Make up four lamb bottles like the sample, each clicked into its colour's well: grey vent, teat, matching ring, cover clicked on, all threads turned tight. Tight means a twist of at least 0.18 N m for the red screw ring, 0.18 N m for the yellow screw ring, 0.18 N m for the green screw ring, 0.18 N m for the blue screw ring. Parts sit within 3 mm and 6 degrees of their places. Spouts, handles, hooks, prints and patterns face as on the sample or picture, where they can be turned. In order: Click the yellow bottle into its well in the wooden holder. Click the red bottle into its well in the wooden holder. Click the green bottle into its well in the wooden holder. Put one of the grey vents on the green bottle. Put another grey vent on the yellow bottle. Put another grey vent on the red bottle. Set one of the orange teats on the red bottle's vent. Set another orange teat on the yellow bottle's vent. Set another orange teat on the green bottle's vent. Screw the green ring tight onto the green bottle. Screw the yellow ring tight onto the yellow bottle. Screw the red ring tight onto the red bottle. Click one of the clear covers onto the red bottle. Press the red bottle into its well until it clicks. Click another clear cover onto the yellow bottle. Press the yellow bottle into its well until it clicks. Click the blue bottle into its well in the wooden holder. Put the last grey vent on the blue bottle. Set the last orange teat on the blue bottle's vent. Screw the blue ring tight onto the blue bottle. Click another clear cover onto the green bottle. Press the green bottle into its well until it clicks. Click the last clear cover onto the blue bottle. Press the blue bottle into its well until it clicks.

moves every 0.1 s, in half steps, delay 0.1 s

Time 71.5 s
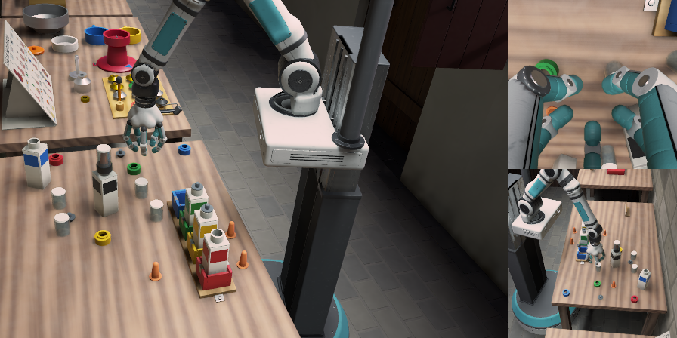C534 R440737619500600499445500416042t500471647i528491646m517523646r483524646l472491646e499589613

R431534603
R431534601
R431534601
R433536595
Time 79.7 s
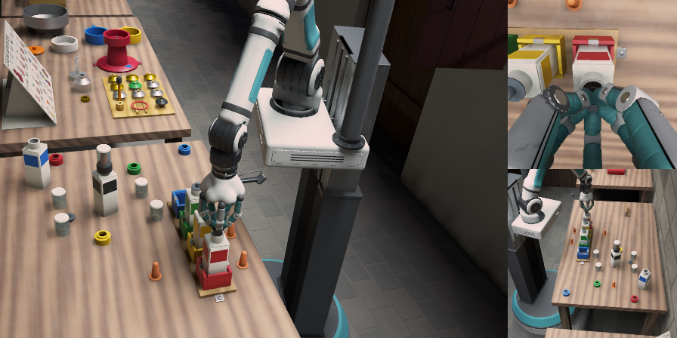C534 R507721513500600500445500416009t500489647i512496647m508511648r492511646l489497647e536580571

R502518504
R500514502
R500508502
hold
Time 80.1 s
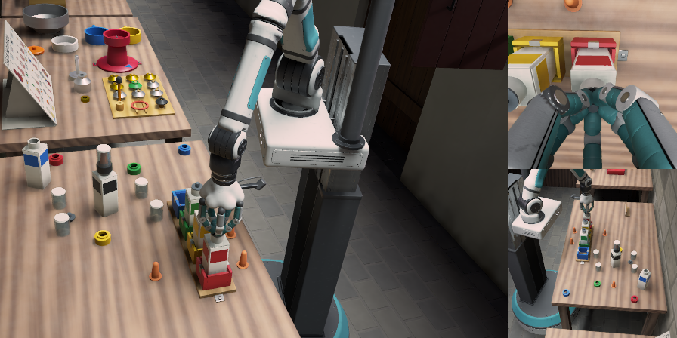C534 R507725513500600500445500416009t500489647i512496647m508510648r492511646l489497647e535581569

hold
R500500502500502500500t500503499i497501499m497496498r502497499l505501498
R500500502500504500500t500499500i499500500m500499500r500499500l501500500
Ri501500500m500501500r500501500l499500500
Rm500501500r499501500
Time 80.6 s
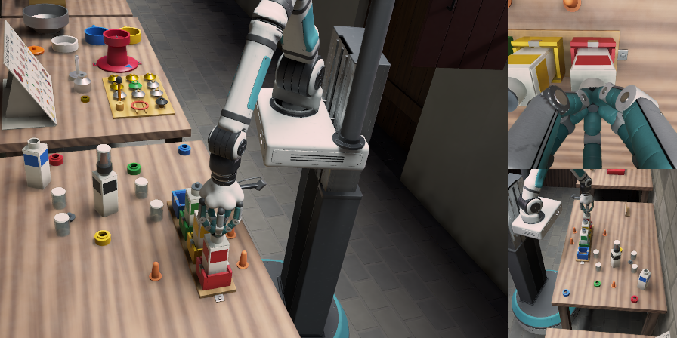C534 R507725513500600500444500417010t500488648i512496648m508511648r492511647l488496648e535581569

R500502502t500499499i501500499m501501499l499500499
Ri501500500m501502500r499501500l498500500
Rt500495500i505498500m503505500r497504500l494498500
R500498502t500491500i508498500m505508500r495507500l490497500
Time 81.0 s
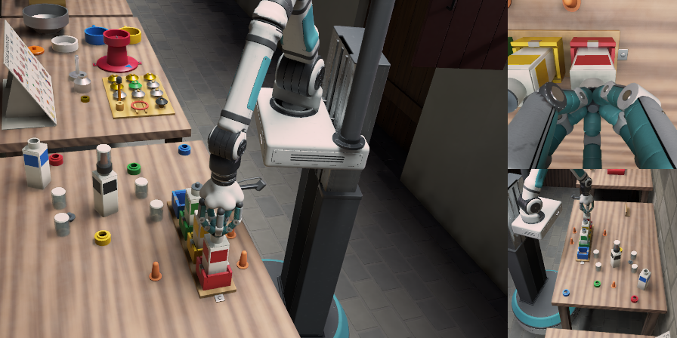C534 R507725513500600500444500417016t500485647i515495647m510513647r490514647l486495647e534581569

R500488502500498500500i509497499m506509499l489496499
R500474502i506498500m504506500r497504500l493498500
R502458504500502500500t500499500i502499500m501501500r500501500l498499500
R506450506500512500500m499499500r501499500l501500500
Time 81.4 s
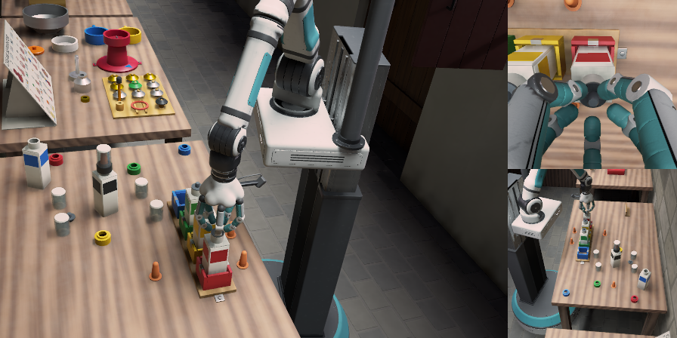C534 R507720513500600500444500417030t500478647i521493646m514519647r486519647l477493647e536579572

R515466515500538500500i499500500l502501500
R524490522500562500500
R528504524500574500500m499499500
R530510526500578500500
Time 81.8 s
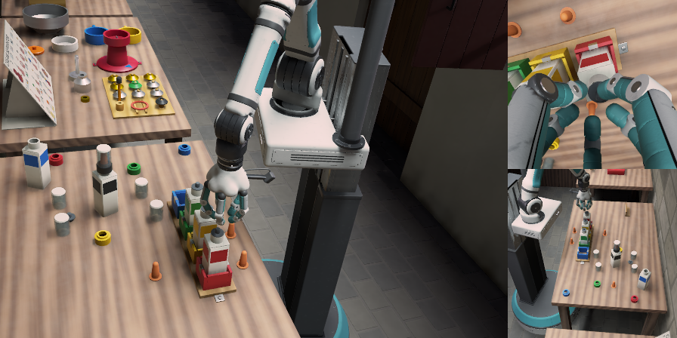C534 R512717517500600500412500453027t500478647i521493646m513518646r487518647l479493647e539576577

R530512528500580500500
R528512528500582500500
R528510528498580500500
R530512526498580500500
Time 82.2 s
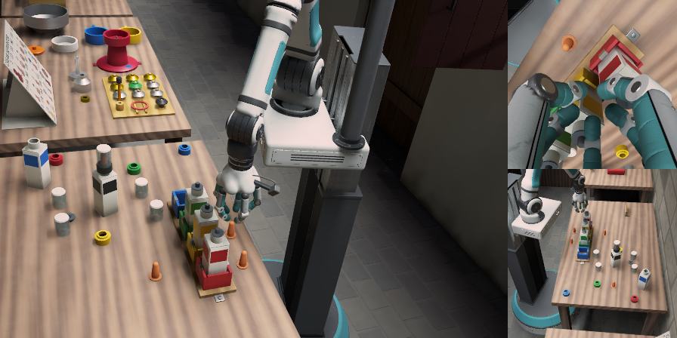C534 R518719522499600500400499505027t500478647i521493646m513517646r487518647l479493647e542575579

R530514526500580500500
R528518526500580498500
R528532526500578498500
R526548526500572500500
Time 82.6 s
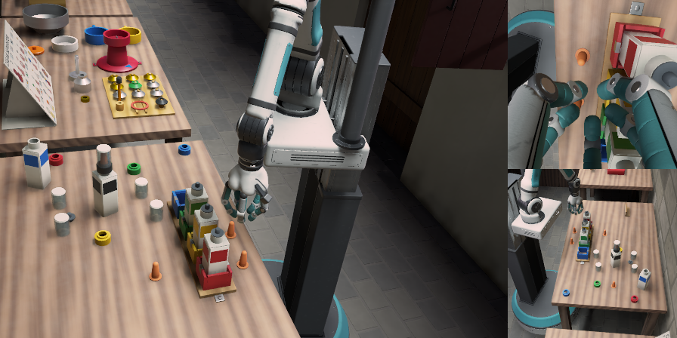C534 R525726528500600500425500566027t500478647i521493646m513517646r487518647l479493647e543575579

R519574519500550500500
R511594511500528500500
R502596504500512500500
R500584502
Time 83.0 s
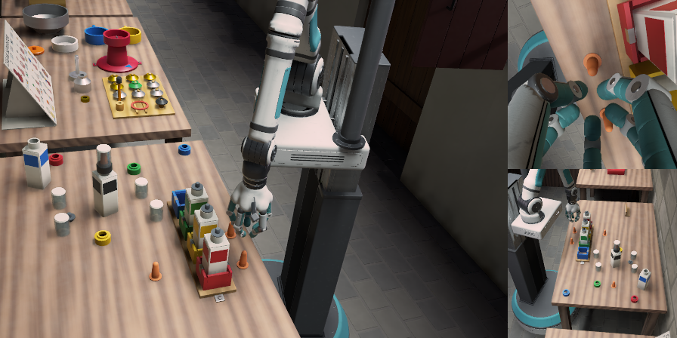C534 R527743530500600501439499579027t500478647i521493646m513517646r487518647l479493647e538584562

R500560504498500500500
R500536504
R500514502
R500502502
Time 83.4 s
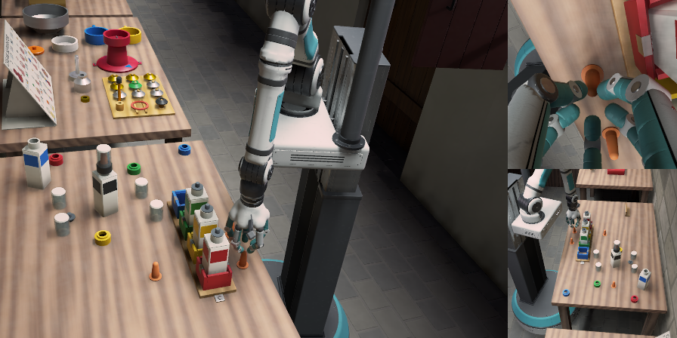C534 R527753530500600500439500579027t500478647i521493646m513517646r487518647l479493647e535591554

hold
hold
R500506502
R502518502
R500530500
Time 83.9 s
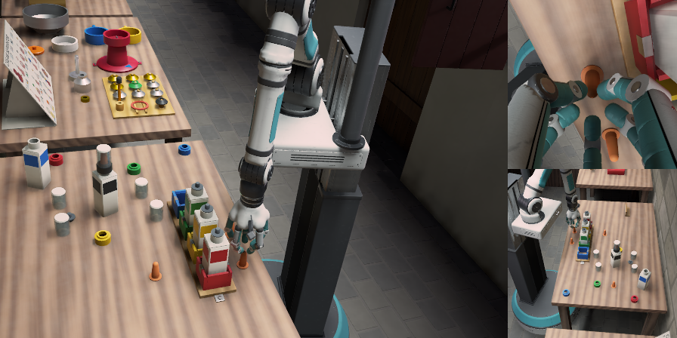C534 R527754530500600500439500579027t500478647i521493646m513517646r487518647l479493647e534593552

R500538500
R500544502
R500542502
R500524502
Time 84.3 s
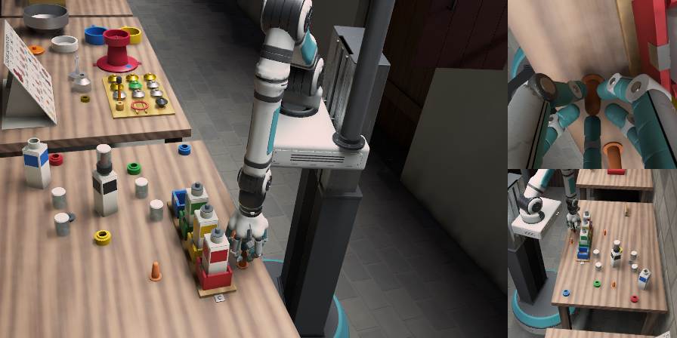C534 R527763530500600500439500579027t500478647i521493646m513517646r487518647l479493647e532601545

hold
hold
R500506502t500502500i499501500m499499500r501499500l502500500
R500514502t500506500i496502500m497496500r503496500l505501500
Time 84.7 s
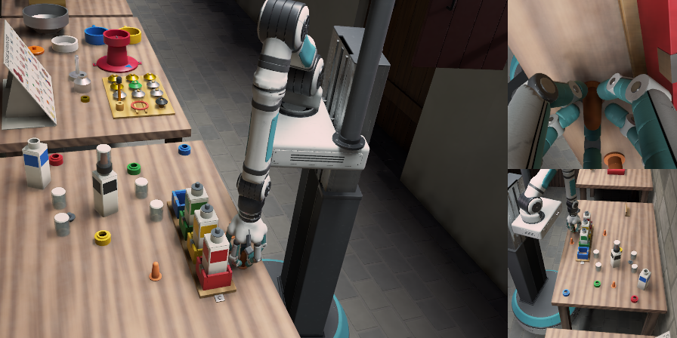C534 R527765530500600500439500579027t500478647i521493646m513517646r487518647l479493647e531602544

R500512502
Rt500506500i495501500m497496500r503496500l505502500
Ri495501500m497496500r503496500l505502500
Rt500500499i495501500m500500499r500499500l505502500
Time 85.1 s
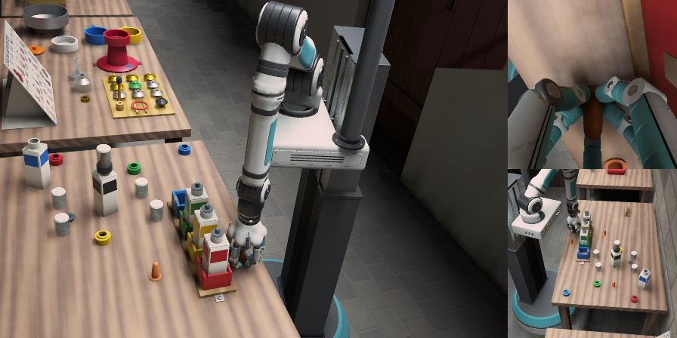C534 R527767530500600500439500579018t500484647i517495647m510514647r490515647l484495647e531603543

Rt500504498i497501498m498497498r502497498l503501498
Rt500506497i495501496m496495496r504495496l505501496
Ri496501497
Rt500504498
R502492502t500504498m497496498l504501498
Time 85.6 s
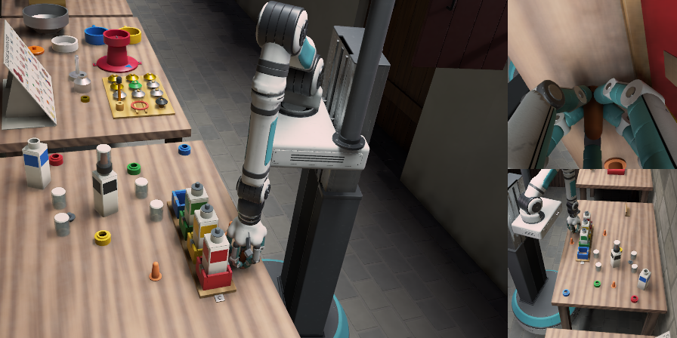C534 R527767530500600500439500579016t500485647i516495646m510514646r490514647l485495646e531603543

R502480502r503496498
R500460502l503501499
R500434500
R498410500500496500500
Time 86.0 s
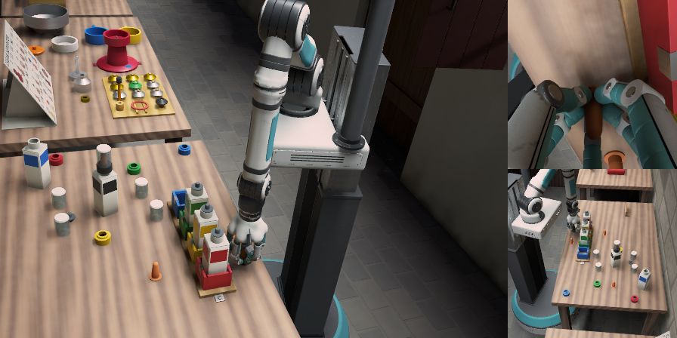C534 R527761530500600500439500579016t500485647i516495646m510513646r490514647l485495646e533596549

R496392498500488500500
R492390495500474500500
R485400487502454500500
R479418481502440500500
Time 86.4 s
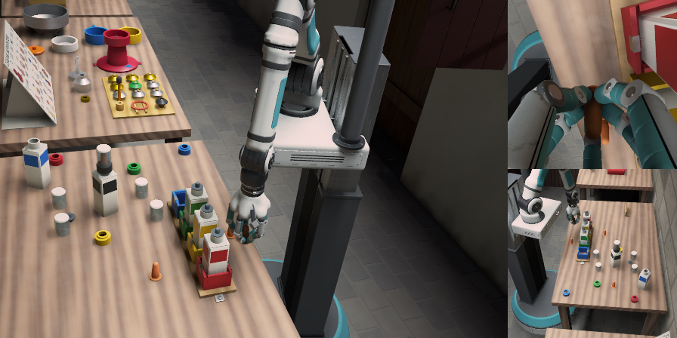C534 R525736528500600500424500565016t500485647i516495646m510513646r490514647l486495646e539580568

R474436480500434500500
R474450480500434500500
R476460480500434500500
R476466480500432500500
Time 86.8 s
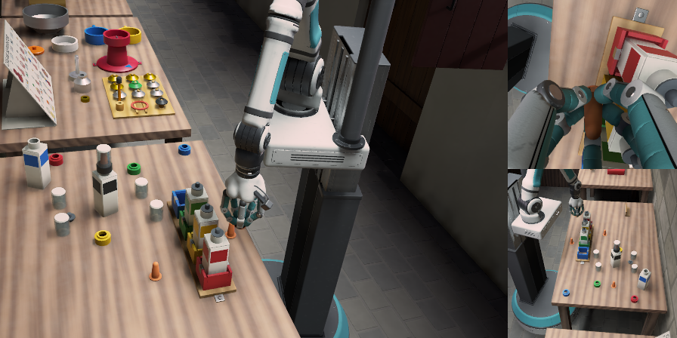C534 R519724523500600500402500520016t500485647i516495646m510513646r490514647l486495646e541576576

R477470482500432500500
R476472480500434500500
R476476480500434500500
R477478482500434500500
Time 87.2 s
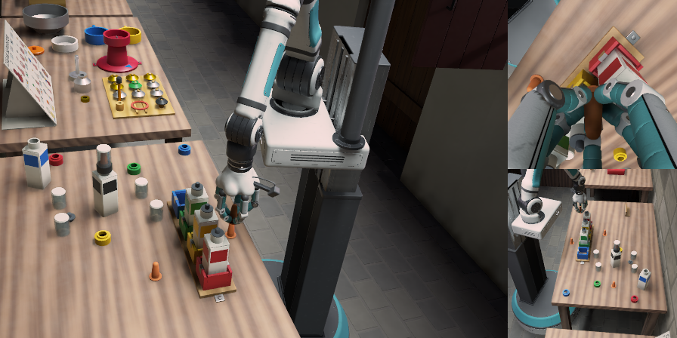C534 R515719519500600500403500476016t500485647i516495646m510513646r490514647l486495646e540576578

R477478482500434502500
R477480482500434502500
R477486482500434500500i495502497r504496497
R481498483500446500500
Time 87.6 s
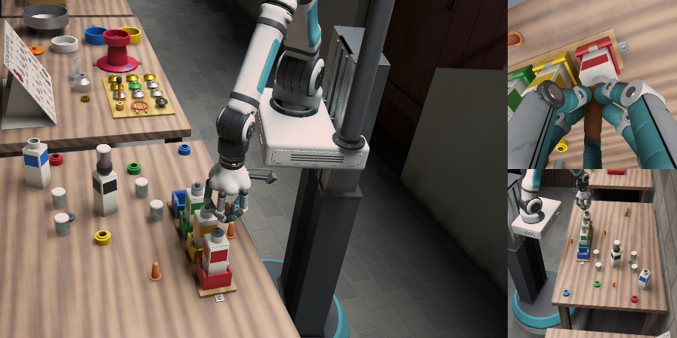C534 R509714515500600500427500432016t500485647i516495646m510513646r490514647l486495646e539577577

R487510491500466500500
R494512496500482500500
hold
R500500502
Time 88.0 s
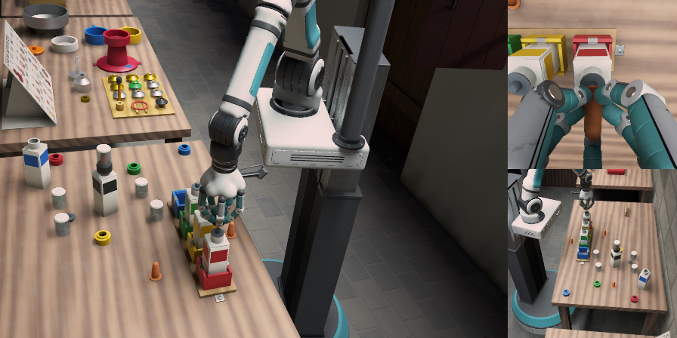C534 R507716512500600500445500417016t500485647i515495646m510513646r490514647l486495646e537578574

hold
hold
R500510502
R500520504
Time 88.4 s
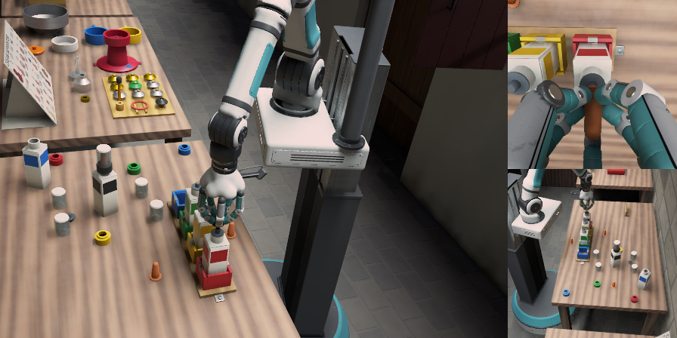C534 R507718512500600500445500417016t500485647i515496646m510513646r490514647l486495646e537578573

R500524504
R500524504
R500520502
R500516502
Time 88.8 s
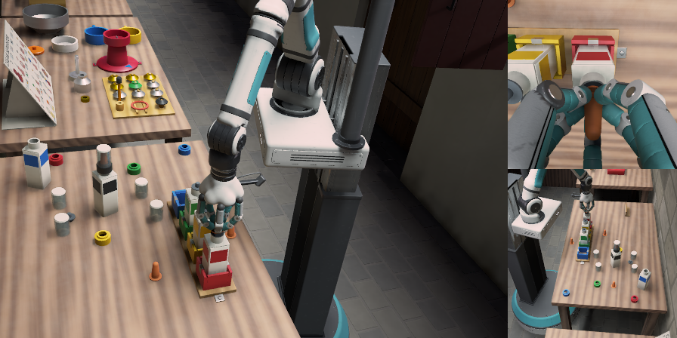C534 R506723513500600500445500417016t500485647i515496646m510513646r490514647l486495646e535580570

R500508502
hold
Ri496501498l503502498
hold
Rt500503499i497500499m498498499r503497498l502501499
R502502502t500501500i499500500m499499500r501499500l501500500
R502502502500504500500t500499500i501500500m500501500r499500500l500499500
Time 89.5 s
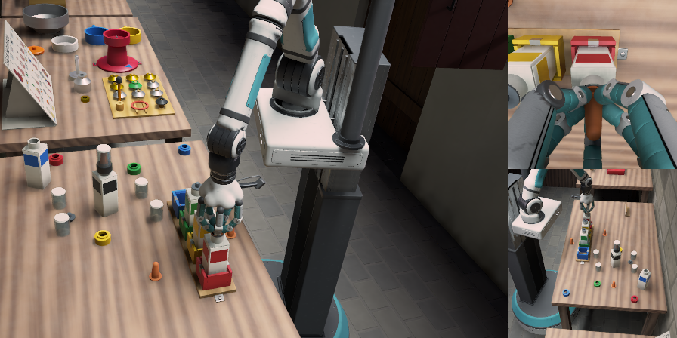C534 R506724513500600500445500417016t500485647i515495646m510513646r490514646l486496646e535581569

Rr500501500l499499500
Rt500499500i501500500m501501500r499501500l499499500
Rt500499500i501500500m501501500l498499500
R502502502t500497500i503499500m502503500r498503500l497499500
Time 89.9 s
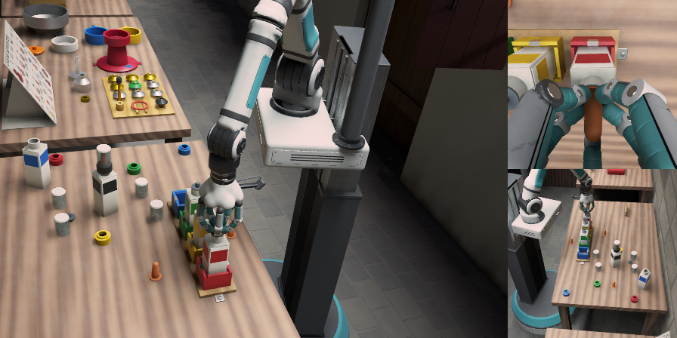C534 R507724513500600500443500418019t500484647i517495646m511515647r489515647l485495646e534581569

Rt500492500i507498500m504505500r496505500l493498500
R500498502t500490499i510496500m506508500r494508500l490497500
R500486502500498500500t500489499i512496500m507509500r493509500l489496500
R500470502500496500500t500489500i512495501m507510500r493510500l488496501
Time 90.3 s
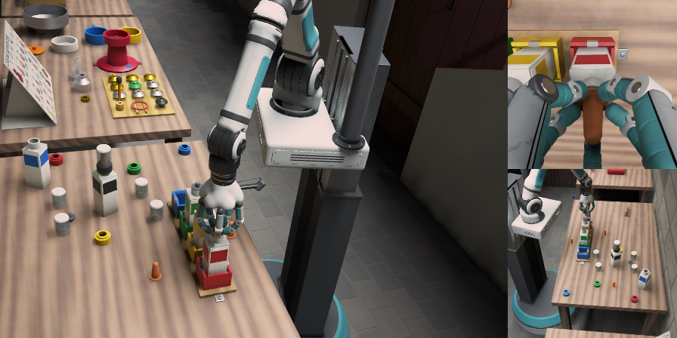C534 R507724513500600500443500418034t500475647i523493646m515520646r485520647l478493646e535581570

R502444502t500490500i510496501m506508500r494508500l490497501
R500426502i506498500r497505500l493498500
R488430503500502500500t500497500
R470448504500506500500
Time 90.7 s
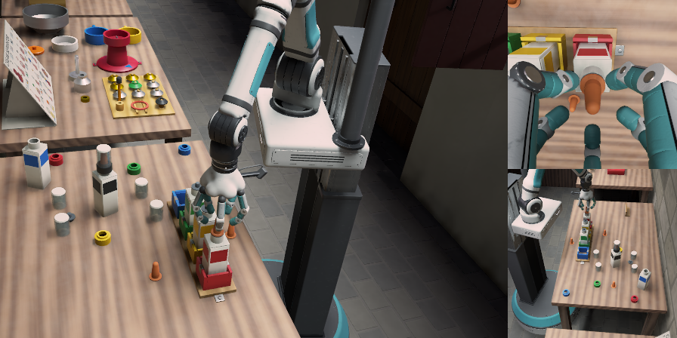C534 R506712513500600500445500417055t500464646i534489646m521529646r479529647l467489647e539576578

R440478506500510500500
R414500508500516500500
R392512508500520500500
R382514510500522500500
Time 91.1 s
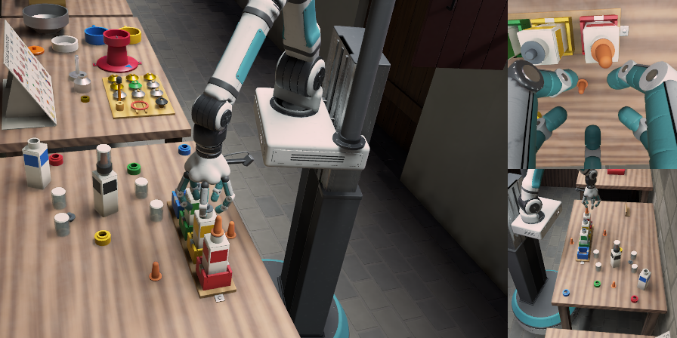C534 R488708514500600500435500424056t500464647i535489646m522529646r479529647l466489646e532578577

R393514512500520502500
R411512510500518502500
R438506506500512502500
R464502505500506502500
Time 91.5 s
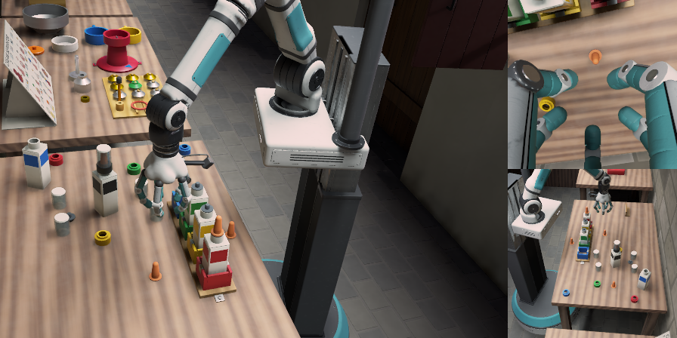C534 R468711515501600500426501433056t500464647i535489646m522529646r479529647l466489646e521584573

R486500503500504502500
hold
R502498502
hold
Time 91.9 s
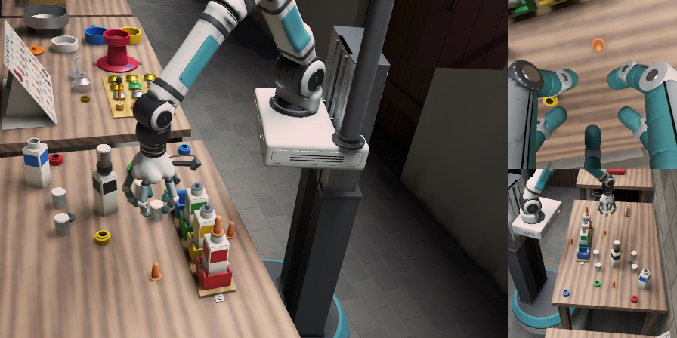C534 R466712516500600500425500434056t500464647i535489646m522529646r479529647l466489646e520584573

hold
hold
hold
R504498502
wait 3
B500497505
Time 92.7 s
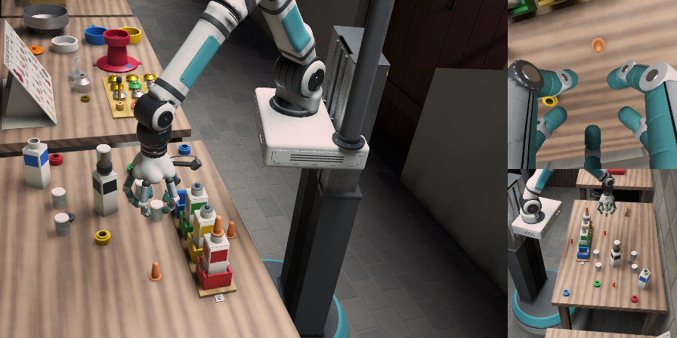C534 R466712515500600500425500434056t500464647i535489646m522529646r479529647l466489646e520584573

B501488518
B503476536
B504466551
B505461558
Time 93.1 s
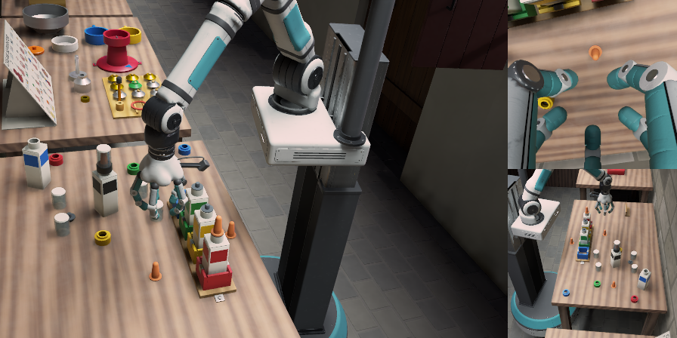C534 R476712515500600500433500426056t500464647i535489646m522529646r479529647l466489646e522584578

B505462557
B504469549
B502479535
B501491516
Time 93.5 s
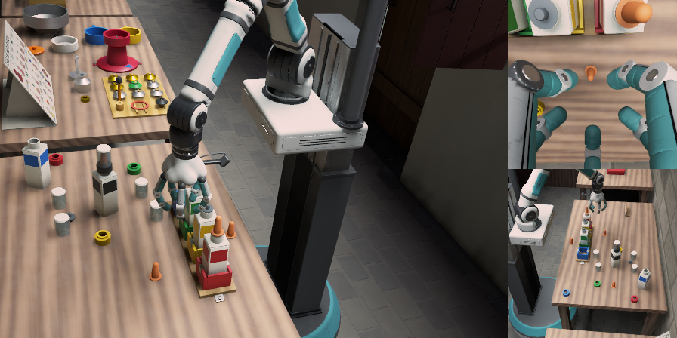C534 R486711516500600500443500417056t500464647i535489646m522529646r479529647l466489646e524584584

hold
hold
hold
hold
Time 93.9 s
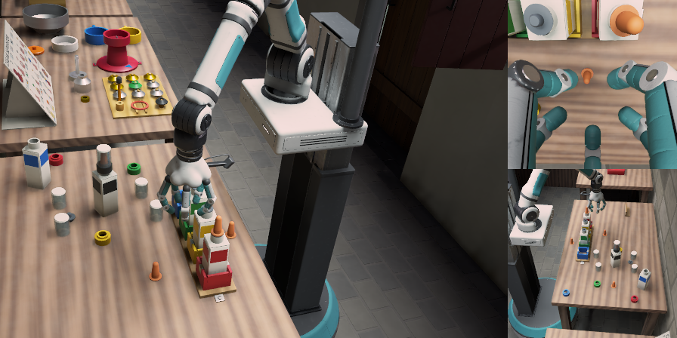C534 R486712515500600500443500418056t500464647i535489646m522529646r479529647l466489646e524584584

hold
hold
R502498502
hold
hold
